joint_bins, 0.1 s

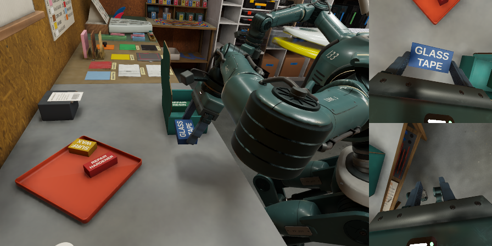R joints 121 42 -114 115 101 -74 68, 435 -157 150, 17 3 -98, 0 -100 -3, 40. L joints 125 77 -120 137 76 -93 103, 359 342 127, 27 28 -92, 71 -70 0, 91. Torso joints 256. Base. Camera 101 758 460, 46 -70 -54, -80 -59 9

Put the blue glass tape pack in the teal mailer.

128 128 128 128 128 128 128 92 121 105 133 124 133 132 146 205 128 128 128 128
